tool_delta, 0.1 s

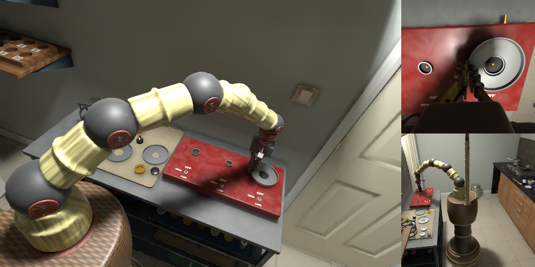R 358 816 675, 0 100 0, 95 0 -32, 2. Base. Camera 912, 10 68 73, 99 -14 0

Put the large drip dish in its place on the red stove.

R499500507500500500498 B500500500
